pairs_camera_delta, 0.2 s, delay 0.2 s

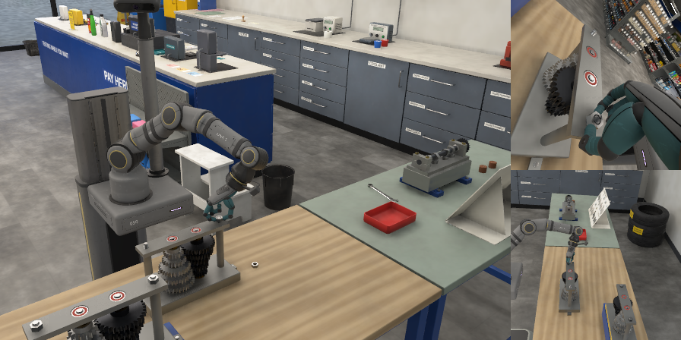R -105 149 1432, 0 91 42, -99 6 -14, 8, tips 15 25 90, 15 53 92, 6 38 53. Base. Camera 1733, 0 -91 -41

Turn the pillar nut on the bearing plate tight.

position x=+0 y=-2 z=-1 rotation rx=-0.4 ry=-13.3 rz=-6.0 grip=+7 thumb thumb_x=-1 thumb_y=-5 thumb_z=+0 index index_x=-1 index_y=+6 index_z=-1 middle middle_x=+0 middle_y=-1 middle_z=+2
